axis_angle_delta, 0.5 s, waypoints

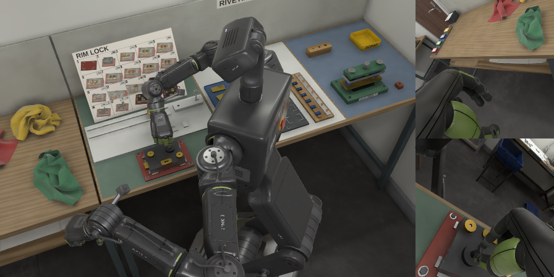R 347 -42 894, -3 2 -100, -64 77 3, 0, tips 15 36 125, 16 55 126, 6 45 65, -10 43 57, -21 41 52. L 300 484 1101, 0 -1 -100, -100 0 0, 36, tips 15 -21 125, 24 -72 126, 6 -72 126, -10 -40 66, -22 -39 60. Base. Camera -233 861 2169, 27 -59 -76, -92 -39 -2

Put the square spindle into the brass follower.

right position: 0.0 0.0 -0.8; thumb: 0.1 0.9 -0.2; index: 0.1 -0.9 -0.3; middle: 0.0 0.0 0.0; ring: 0.0 0.0 0.0; little: 0.0 0.0 0.0
left position: 0.0 0.0 0.0; rotation: 0.62 -0.78 -0.02 0.1; gripper: 3.6; index: 0.0 0.0 0.0; middle: 0.0 0.0 0.0; ring: 0.0 0.0 0.0; little: 0.0 0.0 0.0
base: 0.0 0.0 0.0
